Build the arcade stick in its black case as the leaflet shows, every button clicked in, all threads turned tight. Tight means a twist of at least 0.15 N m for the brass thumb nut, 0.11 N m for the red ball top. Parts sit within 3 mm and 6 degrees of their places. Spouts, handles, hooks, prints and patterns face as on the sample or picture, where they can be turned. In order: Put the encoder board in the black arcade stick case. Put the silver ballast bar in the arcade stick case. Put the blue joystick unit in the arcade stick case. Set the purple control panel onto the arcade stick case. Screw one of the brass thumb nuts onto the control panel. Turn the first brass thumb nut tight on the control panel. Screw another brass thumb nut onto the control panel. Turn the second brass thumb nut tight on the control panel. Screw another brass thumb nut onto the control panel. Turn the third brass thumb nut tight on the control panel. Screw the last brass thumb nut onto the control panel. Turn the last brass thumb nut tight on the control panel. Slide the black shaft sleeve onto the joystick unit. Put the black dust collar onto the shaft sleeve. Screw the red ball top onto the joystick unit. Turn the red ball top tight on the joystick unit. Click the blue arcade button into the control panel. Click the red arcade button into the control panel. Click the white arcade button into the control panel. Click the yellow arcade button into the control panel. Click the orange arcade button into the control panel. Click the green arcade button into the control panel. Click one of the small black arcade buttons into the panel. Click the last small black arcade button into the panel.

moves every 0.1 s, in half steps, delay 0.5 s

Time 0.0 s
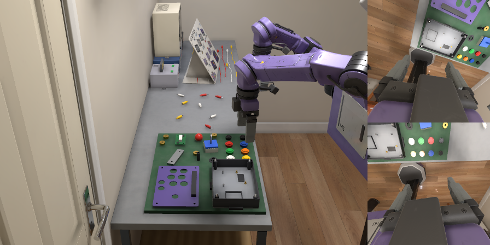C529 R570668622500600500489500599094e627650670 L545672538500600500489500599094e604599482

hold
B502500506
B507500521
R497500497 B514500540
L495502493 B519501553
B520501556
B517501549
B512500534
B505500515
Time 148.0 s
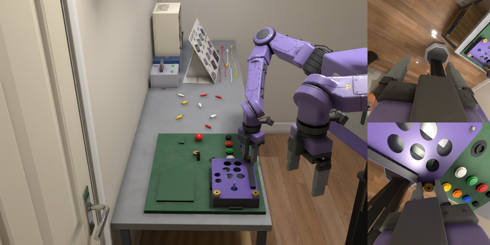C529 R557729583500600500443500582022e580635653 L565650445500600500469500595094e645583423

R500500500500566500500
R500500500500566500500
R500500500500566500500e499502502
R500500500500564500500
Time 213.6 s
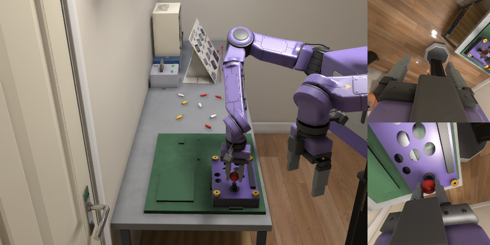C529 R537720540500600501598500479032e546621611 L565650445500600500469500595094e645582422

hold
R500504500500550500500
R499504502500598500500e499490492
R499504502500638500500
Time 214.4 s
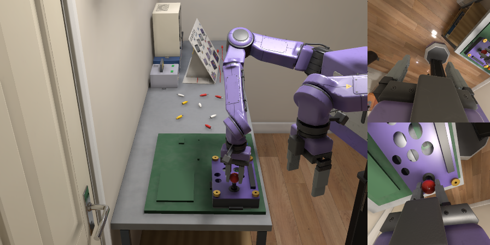C529 R537721540500600500587501451032e546621610 L565650445500600500469500595094e645582422

R500504503500662500500
R500504503499662502500
R500504503499662502500e506464468
R502504501499664502500
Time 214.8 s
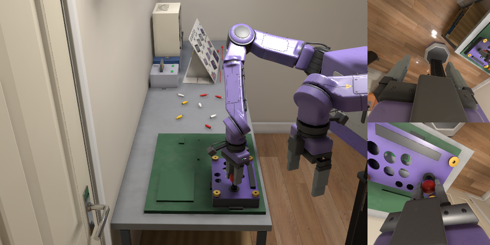C529 R537721540499600500518500402032e546616607 L565650445500600500469500595094e645582422

R502504501499664502500
R502504501499662502500e512460455
R502504501499662502500
R503504500500662500500e516460445
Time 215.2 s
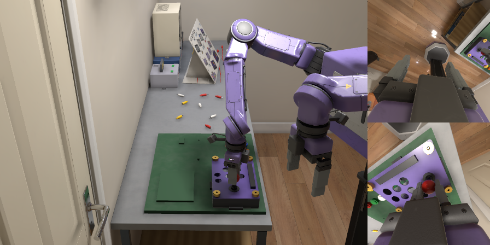C529 R537721541500600500435500424032e547610602 L565650445500600500469500595094e645582422

R503504500500662500500
R501504498502664501500e522458429
R501504498502664501500
R501504498502664501500
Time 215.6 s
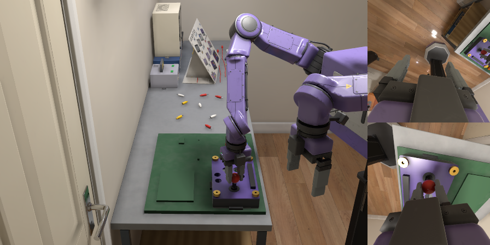C529 R538721541500600500400500492032e549604596 L565650445500600500469500595094e645582422

R501504498502662501500e532468422
R500504497502662501500
R498504499500662500500
R498504499500662500500
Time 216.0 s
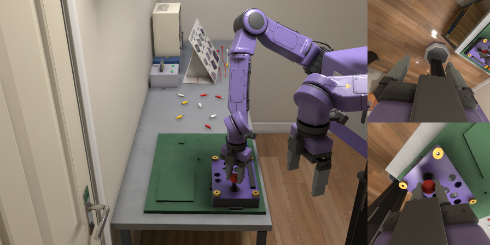C529 R538721541500600500431500573032e553597586 L565650445500600500469500595094e645582422

R498504499502654501500
R498504499502614501500e521494454
hold
hold
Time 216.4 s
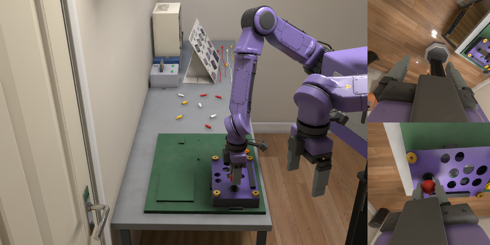C529 R538721540500600500514500599032e558592574 L565650445500600500469500595094e645582422

R499504502500510500500
hold
hold
R499504502501454498511
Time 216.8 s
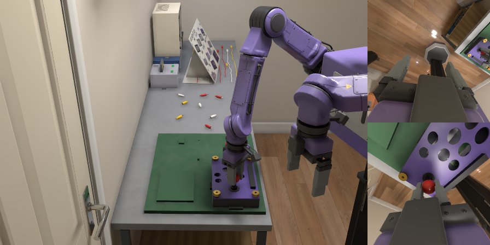C529 R538721540500600500574500567032e562590567 L565650444500600500469500595094e645582422

R497502503501404498500
R497500503500366500500
R497498503500350500500e471514562
R500498503500346500500
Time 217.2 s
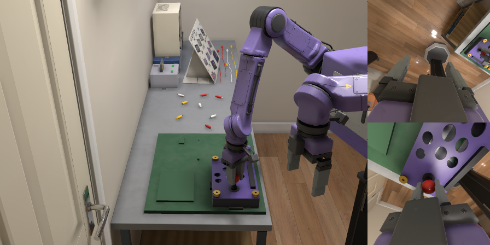C529 R538721540500600500576500566032e562590566 L565650445500600500469500595094e645582422

R500498500500346500500
R500498500500346500500e467532572
R497500500500346500500
R499500502500346500500
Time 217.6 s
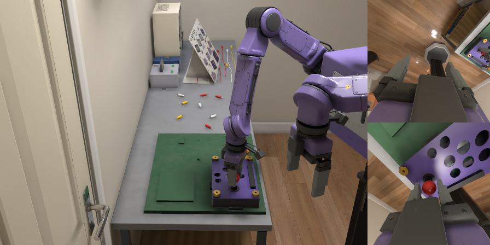C529 R538721540500600500524500597043e558592573 L565650445500600500469500595094e645582422

R499500502500344500500e475544566
R500500500500344500500
R500500500500344500500e482546558
R498500499500346500500
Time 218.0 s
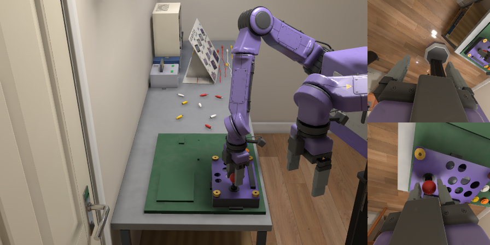C529 R538721540500600500434500575043e553596584 L565650444500600500469500595094e645582422

R498500499500346500500e487544549
R500500500500344500500
R500500500500344500500e490542542
R500500500500344500500
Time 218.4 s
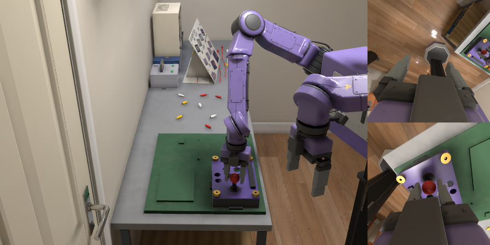C529 R538721540500600500400500508043e549603594 L565650445500600500469500595094e645582422

R500500500500344500500e494538534
R500500500500344500500
R500500500500344500500e496536529
R500500500500344500500
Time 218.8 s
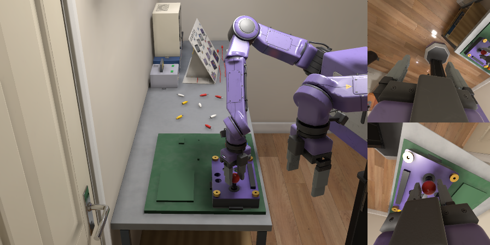C529 R538721540500600500429500430043e547610602 L565650445500600500469500595094e645582422

R500500500500352500500
R500500500500392500500e500520516
hold
hold
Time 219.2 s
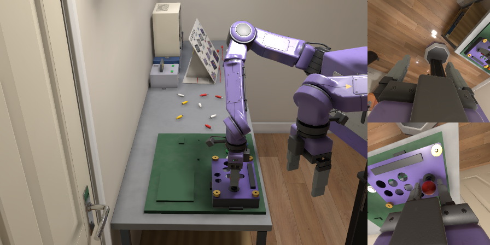C529 R538721540500600500508500400043e547615606 L565650445500600500469500595094e645582422

R500500500500492500500
hold
hold
hold
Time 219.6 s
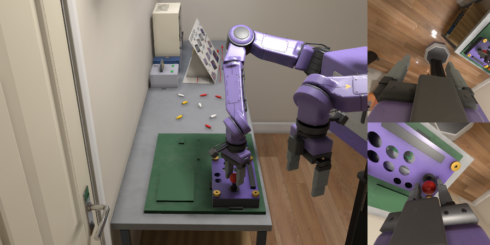C529 R537721540500600500567500426043e546619609 L565650445500600500469500595094e645582422

R500500500500550500460
R500500500500600500460e500482487
R500500500500638500460
R500500500500654500490e501472480
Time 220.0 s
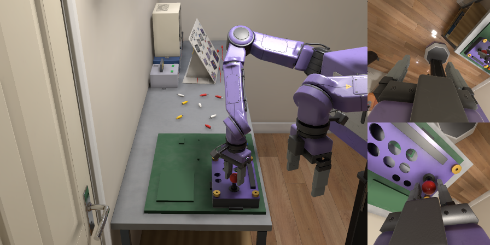C529 R537721540500600500570500428043e546619609 L565650445500600500469500595094e645582422

R500500500499658502490
R500500500499660502490e504468474
R500500500499662502500
R500500500500662500500e507464467
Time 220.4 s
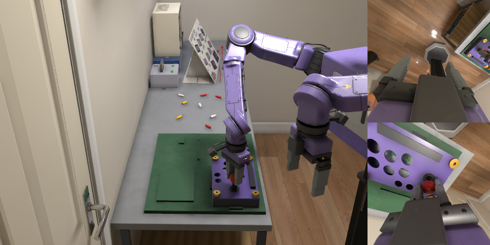C529 R537721540500600500535500406033e546617608 L565650445500600500469500595094e645582422

R500500500500662500500
R500500500500660500500e510460458
R500500500500660503500
R500500500502660501500e515458449
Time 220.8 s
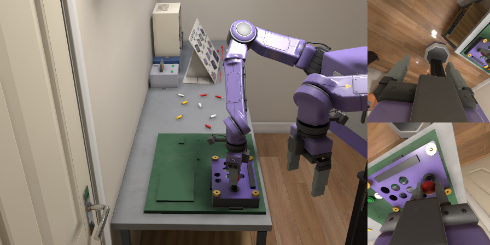C529 R538721540500600500450500413032e547612603 L565650445500600500469500595094e645582422

R500500500502662501500
R499500502500662500500e521460442
R499500502499660502500
R499500502500660503500e526462433
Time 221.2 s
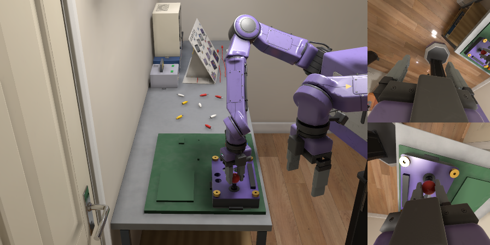C529 R538721540500600500401500485032e549605597 L565650445500600500469500595094e645582422

R499500502502660501500
R497500500502660501500
R499500502502660501500
R499500502502660501500
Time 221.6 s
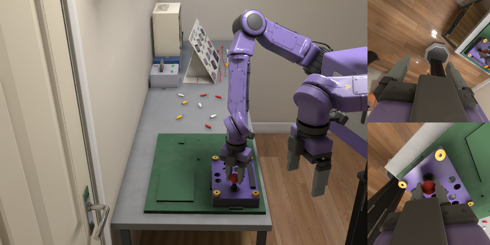C529 R538721540500600500426501568032e552598588 L565650445500600500469500595094e645582422

R499500502502660501500e533482436
R499500502502660501500
R499500502502660501500
R499500502500652500500
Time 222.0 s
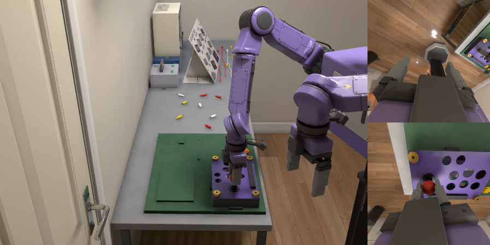C529 R538721540500600500517500598032e557593576 L565650445500600500469500595094e645582422

R499500502500612500500
R500500500
hold
hold
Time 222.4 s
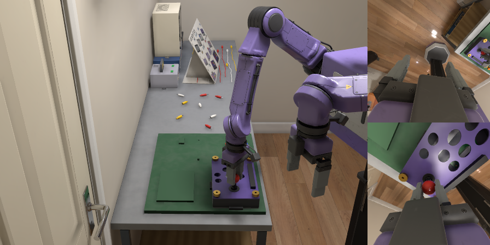C529 R538721540500600500588500548032e562590566 L565650445500600500469500595094e645582422

R500500500500502500500
hold
hold
R500500500500450500510
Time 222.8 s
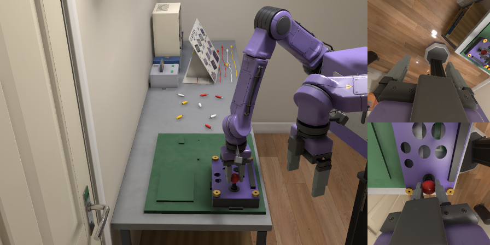C529 R538721540500600500599500513032e565590562 L565650444500600500469500595094e645582422

R500500500500400500500e478504534
R500500500500362500500
R499500502500348500500
R499500502500342500500e466514561
R500500500500340500500
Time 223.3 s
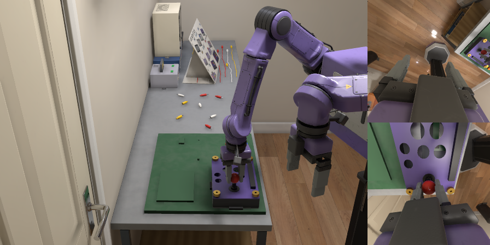C529 R538721540500600500599500513032e565590562 L565650445500600500469500595094e645582422

R500500500500340500500
R500500500500340500500e466528571
R499500502500340500500
R499500502500340500500e467538575
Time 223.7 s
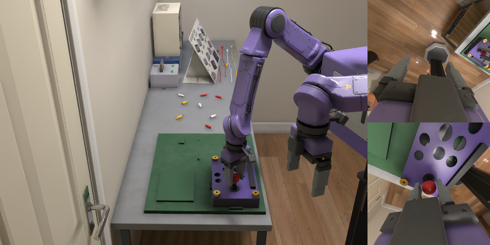C529 R538721540500600500565500576042e560591570 L565650445500600500469500595094e645582422

R499500502500342500500
R500500500502342501500e474544567
R498500499502340501500
R500500500500340500500
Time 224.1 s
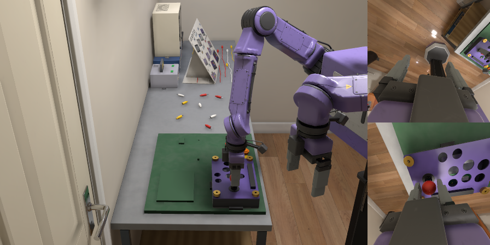C529 R538721540500600500481500598042e554595581 L565650445500600500469500595094e645582422

R500500500500340500500e484546555
R500500500500340500500
R500500500500340500500e489544546
R500500500500340500500
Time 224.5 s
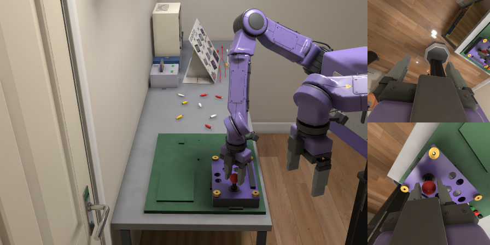C529 R538721540500600500412500548042e550601592 L565650445500600500469500595094e645582422

R500500500500340500500e493542536
R498498499500340500500
R500500500500340500500e495538530
R500500500500340500500
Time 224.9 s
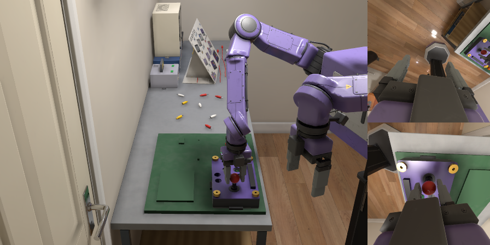C529 R538721540500600500408500461042e548608600 L565650445500600500469500595094e645582422

R500500500500340500500e498536527
R500500500500348500500
R500500500500388500500
R500500500500436500500
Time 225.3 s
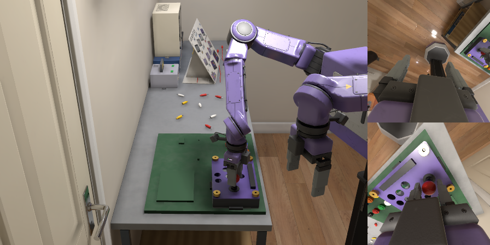C529 R538721540500600500472500404042e547614606 L565650445500600500469500595094e645582422

hold
hold
hold
hold
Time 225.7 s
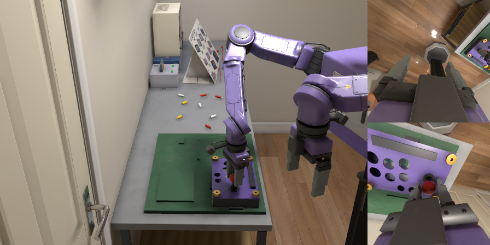C529 R538721540500600500555500416042e546619609 L565650445500600500469500595094e645582422

hold
R500500500500550500460e500494497
R500500500500600500460
R500500500500638500490e502474483
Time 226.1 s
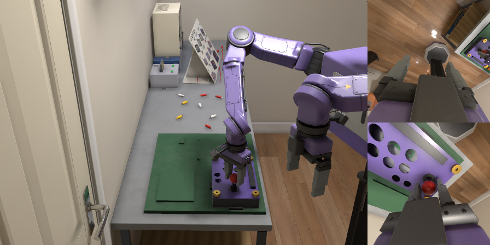C529 R538721540500600500570500428042e546620609 L565650445500600500469500595094e645582422

R500500500500654500490
R500500500500658500490e502468476
R500500500500660500500
R500500500500660500500e505464470
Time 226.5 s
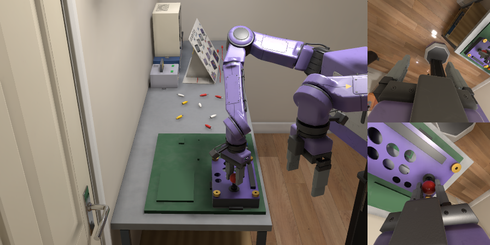C529 R537721540500600500553500415032e546619609 L565650445500600500469500595094e645582422

R500500500500662500500e506464468
R500500500502662501500
R500500500500662500500e508462460
R500500500500660500500
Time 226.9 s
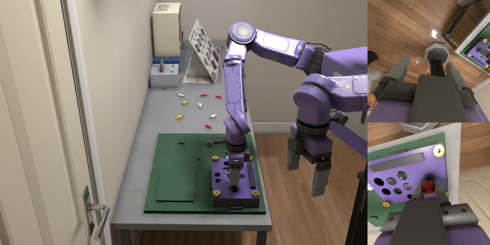C529 R537721540500600500470500404032e547614605 L565650445500600500469500595094e645582422

R500500500500660500500e513460454
R500500500500660500500
R500500500502660501500e520458443
R500500500502660501500
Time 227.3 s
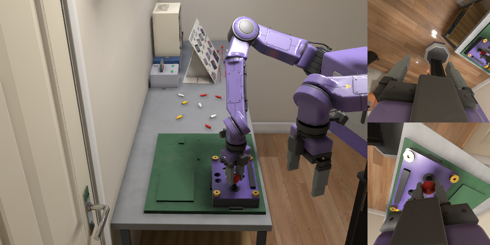C529 R538721540500600500407500464032e548607599 L565650445500600500469500595094e645582422

R500500500502662501500
R499500502500662500500e529462430
R499500502499662502500
R497500500499660502500e530472434
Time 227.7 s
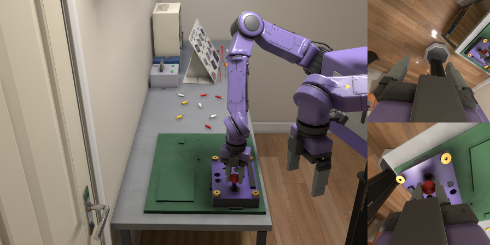C529 R538721540500600500413500549032e550601591 L565650445500600500469500595094e645582422

R497498500502660501500
R497500500502660501500
R499500502502660501500
R499500502502660501500e531488445
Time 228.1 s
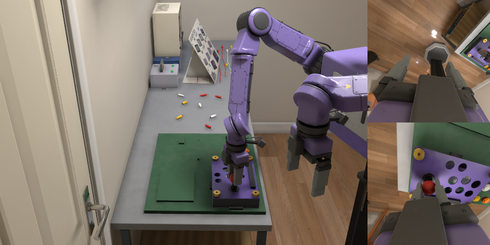C529 R538721540500600500485500599032e555594580 L565650445500600500469500595094e645582422

R499498502502652501500
R499498502499610502500
R500500500499562502500
hold
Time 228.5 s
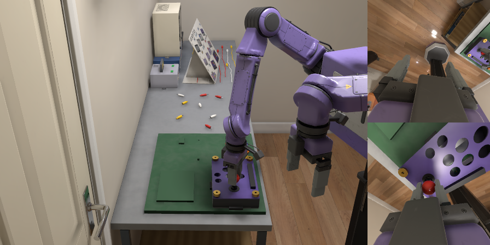C529 R538721540500600500567500574032e560591569 L565650445500600500469500595094e645582422

hold
hold
hold
R500500500500450500510
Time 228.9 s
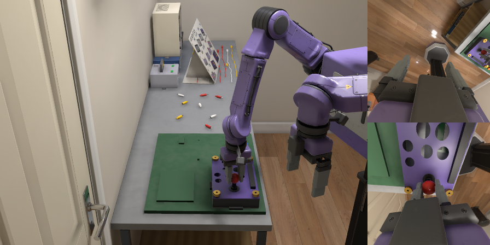C529 R538721540500600500599500515032e564590563 L565650444500600500469500595094e645582422

R500500500500400500500
R500500500500362500500e474506546
R499500502500346500500
R500500500500342500500
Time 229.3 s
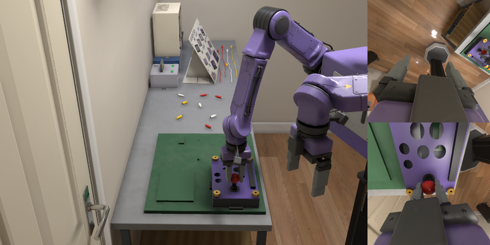C529 R538721540500600500599500512032e564590563 L565650445500600500469500595094e645582422

R499500502500340500500e468518565
R500500500500340500500
R500500500500340500500e466530574
R500498500500342500500
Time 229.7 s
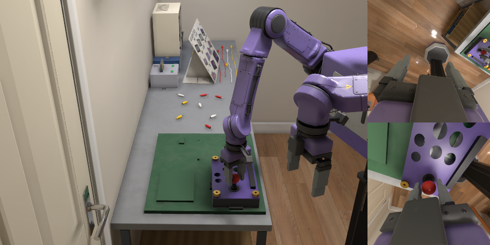C529 R538721540500600500573500568042e560591568 L565650445500600500469500595094e645582422

R499500502500342500500e469538573
R499500502502340501500e471542570
R497500500502340501500
R498500499500340500500
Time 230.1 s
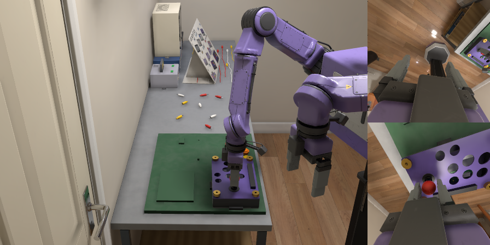C529 R538721540500600500492500600042e555594579 L565650445500600500469500595094e645582422

R498500499500340500500e482546558
R500500500500340500500
R499500502500340500500e488542551
R500500500500340500500
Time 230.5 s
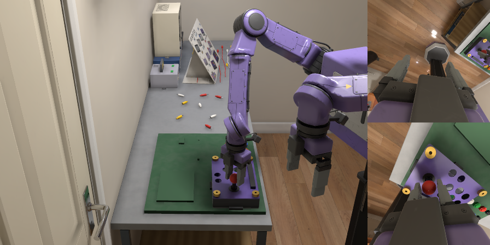C529 R538721540500600500418500557042e551600590 L565650445500600500469500595094e645582422

R500500500500340500500e492542540
R500500500500340500500
R500500500500340500500e495538533
R500500500500340500500
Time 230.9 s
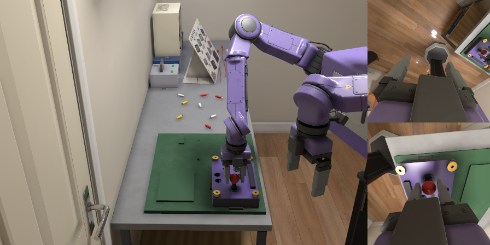C529 R538721540500600500404500472042e548607599 L565650445500600500469500595094e645582422

R500500500500340500500e498534527
R502500501500340500500
R500500500500348500500e499532526
R500500500500388500500
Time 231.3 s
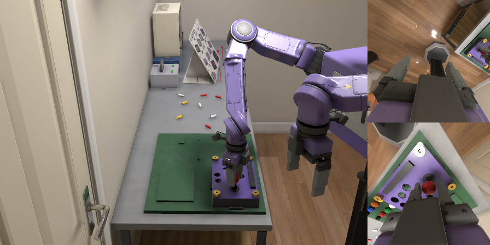C529 R538721540500600500462500408042e547614605 L565650445500600500469500595094e645582422

hold
R500500500500474500500
hold
hold
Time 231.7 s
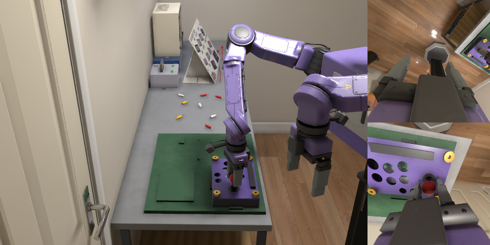C529 R538721540500600500547500412042e546619609 L565650445500600500469500595094e645582422

hold
hold
R500500500500550500460
R500500500500600500460e500480487
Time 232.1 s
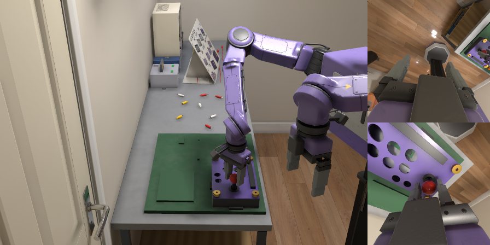C529 R538721540500600500569500428042e546620610 L565650445500600500469500595094e645582422

R500498500500638500467e500478482
R500498500500654500500
R500498500502658501500e502468476
R500498500502660501500
R500500500502660501500e504466471
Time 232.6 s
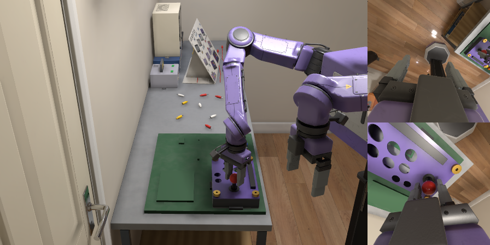C529 R538722540500600500560500420033e546619609 L565650445500600500469500595094e645582422

R500500500500660500500
R499500502499662502500
R499500502499662502500e510458461
R500498500500662500500
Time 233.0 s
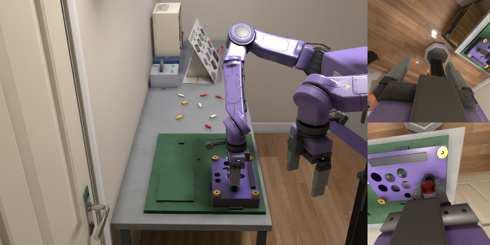C529 R538722540500600500481500402032e547614605 L565650445500600500469500595094e645582422

R500498500500660500500e513460454
R500498500500660500500
R500498500500660500500e517458443
R500500500500662500500
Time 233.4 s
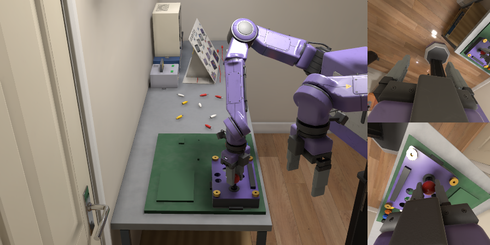C529 R538722540500600500407500463032e548608600 L565650445500600500469500595094e645582422

R500500500500662500500e523460436
R499498502502660501500
R499498502502660501500
R499498502500660500500e532470432
